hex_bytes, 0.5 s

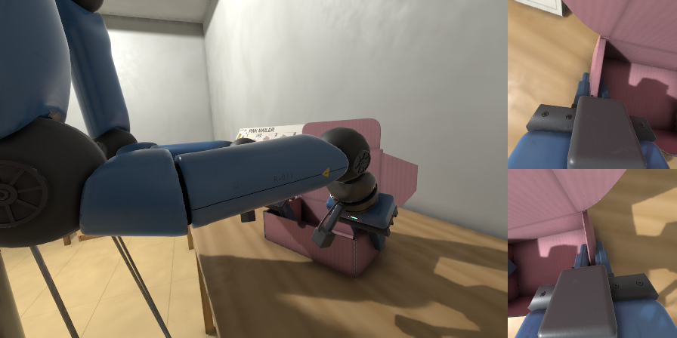R 211 224 404, 43 81 41, 67 3 -75, 16. L 71 239 558, 42 82 39, 68 0 -74, 14. Base. Camera 264, -1 18 98, 100 7 0

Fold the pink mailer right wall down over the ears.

7D68318387C07F17DCE28800800800800800800DDF800800800
